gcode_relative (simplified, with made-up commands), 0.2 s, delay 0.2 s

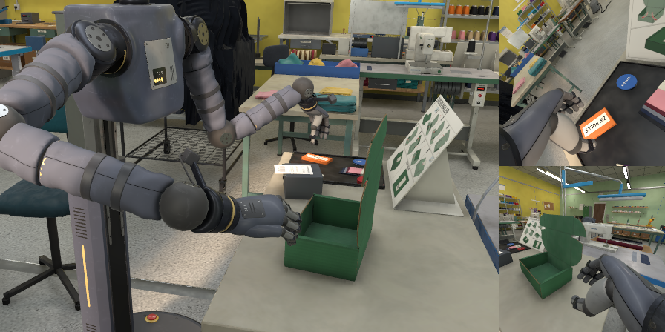R 519 -300 182, -2 66 -75, 86 40 32, 34, tips 15 22 124, 21 71 125, 4 72 125, -12 72 122, -27 74 109. L 389 606 95, 1 2 -100, -25 -97 -2, 66, tips 15 -6 125, 21 -88 125, 4 -87 125, -12 -88 122, -28 -90 109. Base. Camera 769 -1064 591, -34 88 -34, 93 37 2

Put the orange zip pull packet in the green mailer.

T1 G91 G1 X0.0 Y0.0 Z0.0 A0.0 B0.0 C0.0 S33.5
